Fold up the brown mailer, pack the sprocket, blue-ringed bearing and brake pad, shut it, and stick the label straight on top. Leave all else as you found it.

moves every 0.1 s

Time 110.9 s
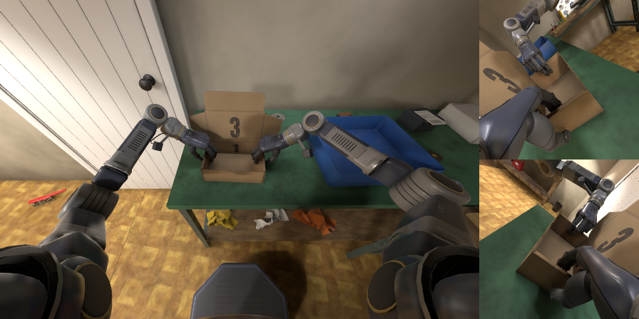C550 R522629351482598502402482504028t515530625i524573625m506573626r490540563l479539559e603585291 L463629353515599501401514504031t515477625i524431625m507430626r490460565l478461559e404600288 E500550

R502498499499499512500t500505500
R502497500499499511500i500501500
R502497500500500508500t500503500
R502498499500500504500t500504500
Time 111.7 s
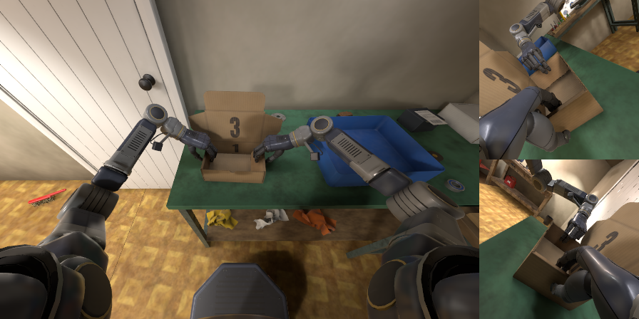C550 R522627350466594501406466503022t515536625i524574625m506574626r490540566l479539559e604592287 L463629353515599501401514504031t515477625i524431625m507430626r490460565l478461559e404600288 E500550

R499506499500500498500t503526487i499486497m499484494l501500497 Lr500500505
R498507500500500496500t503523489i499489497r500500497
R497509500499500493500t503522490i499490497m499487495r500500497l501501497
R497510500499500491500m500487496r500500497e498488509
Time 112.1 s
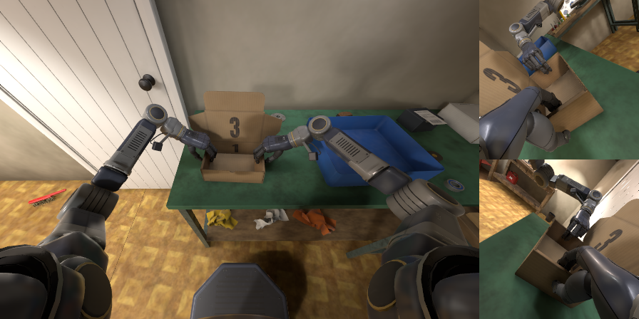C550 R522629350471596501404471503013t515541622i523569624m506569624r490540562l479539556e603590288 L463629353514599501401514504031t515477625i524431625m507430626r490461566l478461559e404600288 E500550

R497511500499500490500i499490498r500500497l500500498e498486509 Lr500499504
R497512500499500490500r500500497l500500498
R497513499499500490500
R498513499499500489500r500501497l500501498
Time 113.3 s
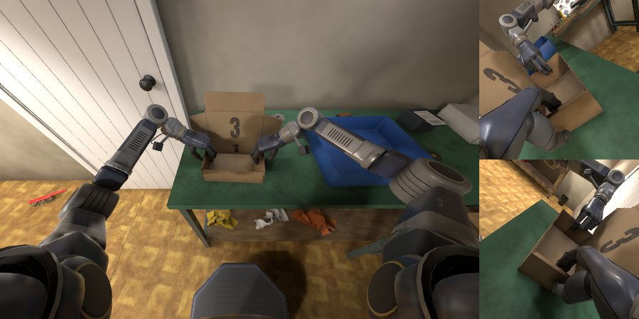C550 R522629351493600501400493503014t516540623i523569624m506569624r490543556l478542551e601580295 L463629354515599501401514504031t515477625i524431625m507430626r490460566l478461559e404600289 E500550

R500508499499500500500
R500505499499500501500 Lr500499504
R500503499499500502500
R500503499
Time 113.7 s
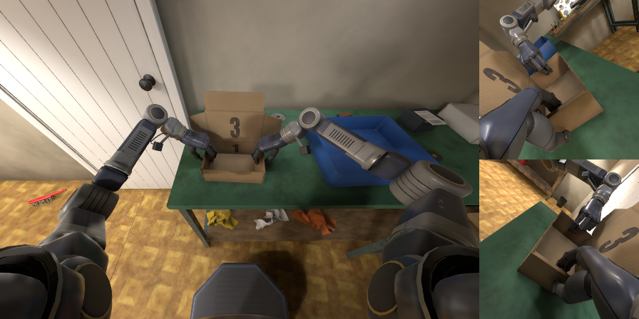C550 R522629350490599501401490504014t516540623i524569624m506569624r490543556l478542551e602581294 L463629353515599501401515504031t515477625i524431625m507430626r490460565l478461559e404600288 E500550

hold
hold
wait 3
R499505499500500500500
R500508499 Lr500499505
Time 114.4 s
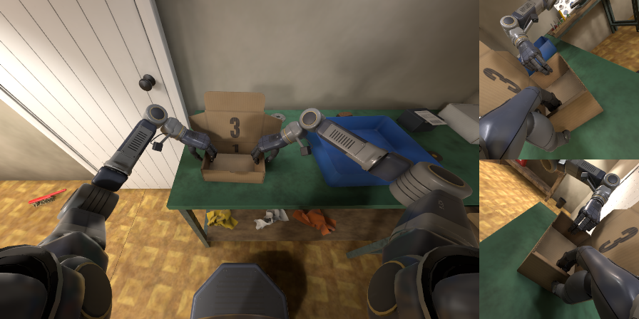C550 R522629350489599501401489504014t516540623i524569624m506569624r490543556l478542551e602582293 L463629353515599501401514504031t515477625i524431625m507430626r490460566l478461559e404600288 E500550

R500512499500500501500e500504499
R500516499500500502500
R500518499
R500520500 Lr500500504
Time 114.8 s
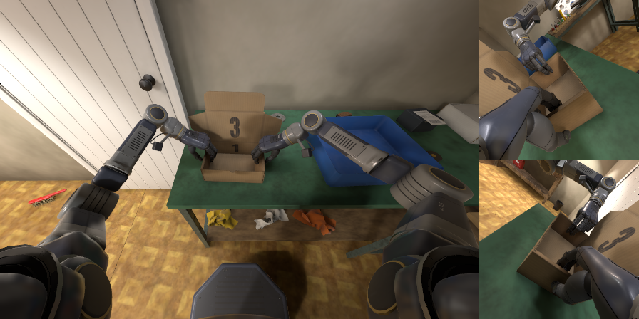C550 R522629351485599502401485504014t516540623i524569624m506569624r490543556l478542551e603583293 L463629354515599501401514504031t515477625i524431625m507430626r490460566l478461559e404600289 E500550

hold
hold
R500513499t504529485i498487497m499484495
R499506499498499496500t504531483i498486496
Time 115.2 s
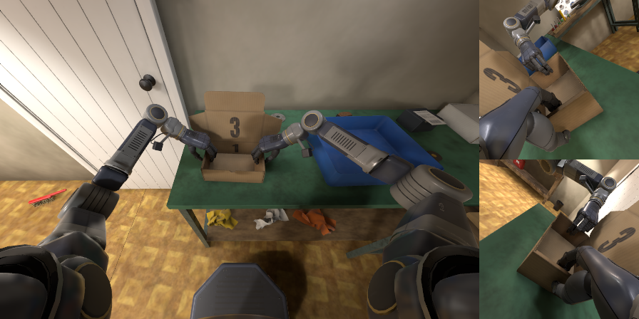C550 R522629351486599502401486504014t515541623i523569624m506569624r490543556l478542551e603583293 L463629354515599501401515504031t515477625i524431625m507430626r490460566l478461559e404600289 E500550

R499500500498499496500m499483494
R499495500499500497500
R499495499500501500500
R500496499500500505500 Lr499500505
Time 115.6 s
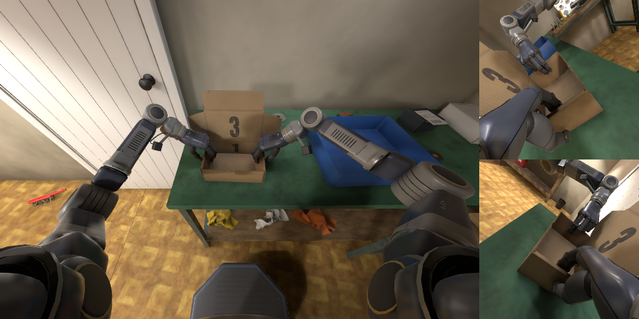C550 R522627350487599501401487503013t515540623i523569624m506568624r490543556l478542551e603581293 L463629353515599501401515504031t515477625i524431625m507430626r490460565l478461559e404600288 E500550

R501499500500500511500
R502500500501500515500e503521487
R502500499501500516500
R501500499501500516500
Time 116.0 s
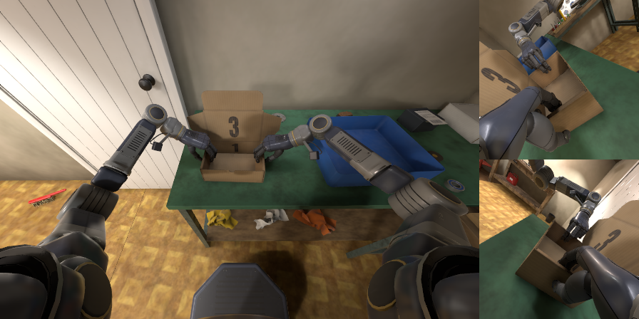C550 R522628350467594501406467503012t515542622i523569625m506569625r490544556l478542551e604589288 L463629353515599501401515504031t515477625i524431625m507430626r490461566l478461559e404600287 E500550

R501500500500501513500
R500499500500501509500 Lr500499505
R499499500500500505500
hold
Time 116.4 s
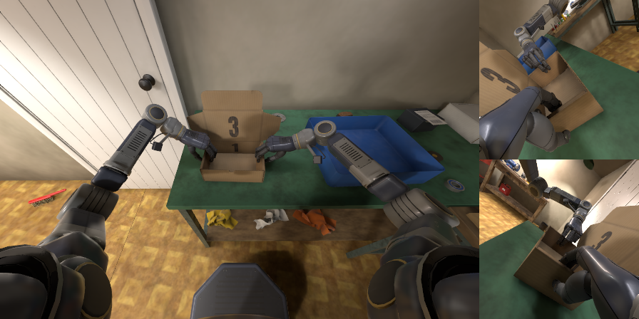C550 R522627350457590502410457503011t515543622i523569625m506569625r490543556l478542551e603596284 L463629353515599501401515504031t515477625i524431625m507430626r490461566l478461559e404600287 E500550

Rt504528485i499485496m500482492
Lr500498505
hold
hold
R497499499500499497500t502515494i499493498m499491497
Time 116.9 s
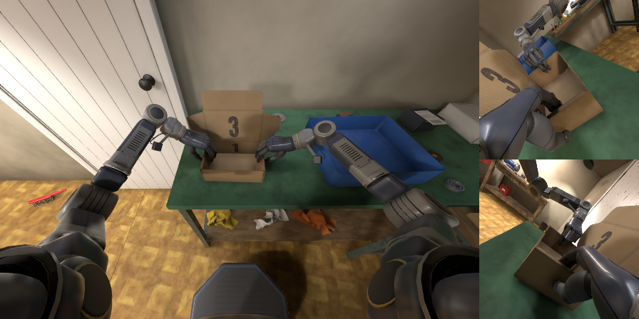C550 R522628350458591501410458503011t515543622i523569625m506569625r490543556l478542551e603596284 L463629353515599501401515504031t515477625i524431625m507430626r490460565l478461559e404600287 E500550

R497498500500499493500t499500500i499500500m499500500 Lr500499505
R495498500500497487500t500499500i500502500m500502500
R494498500500496482500t500498500i500503500m501503500e497467522
R495497500500495478500t500499499i500504500m501504500
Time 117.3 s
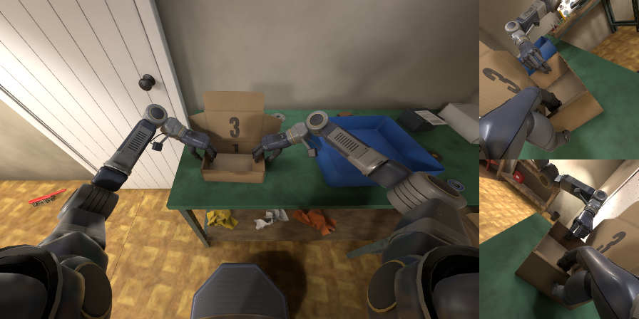C550 R521627350478598500402478499021t515536623i523573625m506572626r490543556l478542551e603587290 L463629353515599501401515504031t515477625i524431625m507430626r490460566l478461559e404600287 E500550

R495497499500495477500t500490500i500507500m500507500r500499502l500499501
R495499499500495477500t500483500i501508500m500507499r500496504l501497503
R496501500501496478500t500482500i501508500m500506499r500499505l501498505
R497505500501497482500t500491501i501505500r500499503e482475518
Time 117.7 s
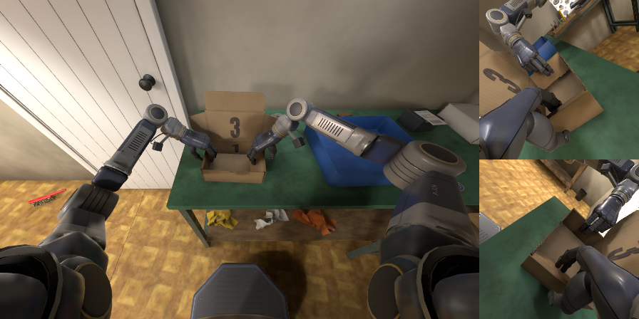C550 R521627350512599501401512492047t515519623i524583625m507581625r490541560l479539555e596572301 L463629353515599501401514504031t515477625i524431625m507430626r490460566l478461559e404600288 E500550

R498509499501497487500t500498501r500500502l500500502 Lr500500504
R499513500501498493500m500499501r500500502l500500502
R500514500i500499500r500500502
R501512500500500499500m499498500r500500502
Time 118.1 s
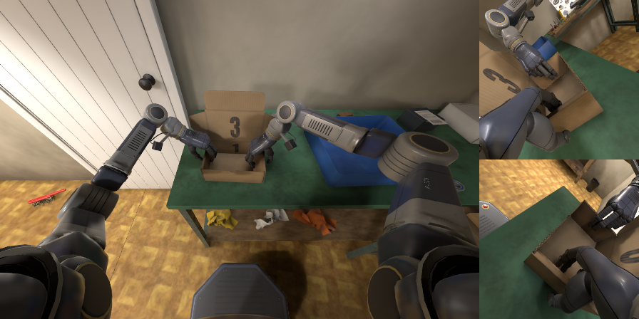C550 R520631350520598503403521490048t515519624i524584625m507581625r490541561l478539557e592569304 L463628353515599501401514504031t515477625i524431625m507430626r490460566l478461559e404600288 E500550

R502510499i500498500m499498500l501500502
Ri500498500r500500503 Lr500501503
R503505500i500497500m500499500r500500504
Ri500495500m501498500r500499505l500500501
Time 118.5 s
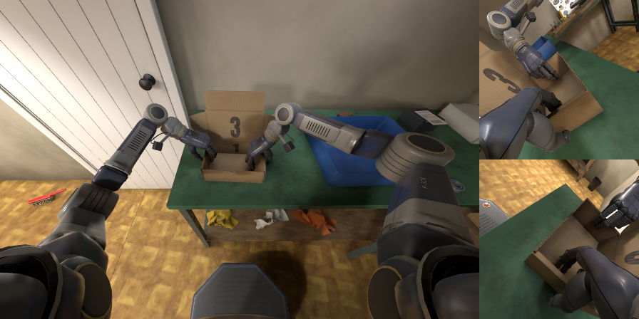C550 R520633350522598503403522489045t515519624i524581625m506579625r490542563l479539559e591570304 L464628353515599501401514504031t515477625i524431625m507430626r490460566l478461559e404600288 E500550

Ri500494500m501496500r500499505
Ri500494500m500496500r500499505
Rm500497500r500498505
Ri500501500r500498503
Rt500504500m500495500r500499500
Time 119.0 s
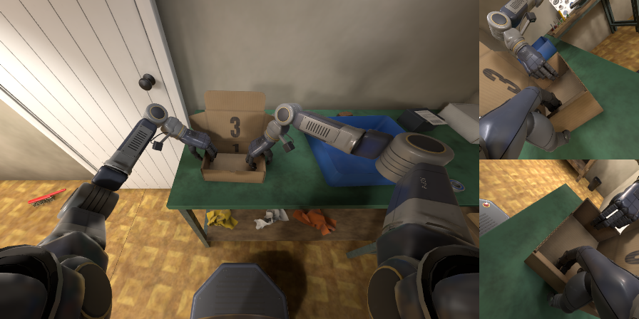C550 R520633350522598503403522489041t515520624i524576625m506574625r490541567l479539559e591570304 L464628353514599501401514504031t515477625i524431625m507430626r490460566l478461559e404600288 E500550

R504502500m500495500
Rt500504500m500495500
Rt500504500m500500499r500499499
Rt500504500
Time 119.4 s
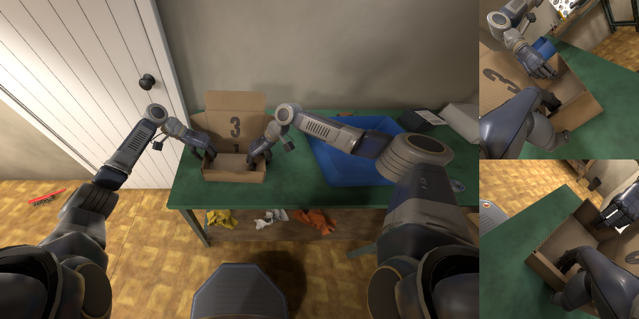C550 R520633350521598503403522489036t515524624i524577625m506572626r490541567l479539559e591570304 L464628353514599501401514504031t515477625i524431625m507430626r490460566l478461559e404600288 E500550

Rt500504500
Rt500504500
Rt500504500m500501500
Rt500504500
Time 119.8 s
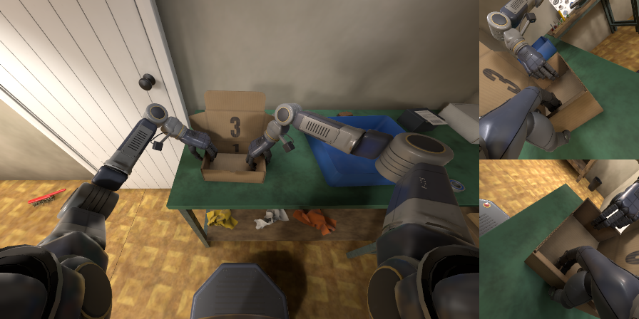C550 R520633350522598503403522489031t515529624i524577625m506573625r490541566l479539559e591570304 L464628353514599501401514504031t515477625i524431625m507430626r490460566l478461559e404600288 E500550

Rt500503500
Rt500503500
Rt500500499
Rt501515495i499492499m500493498r500499498l500500499
Rt503528488i498485497m499487496r500500497l501500497
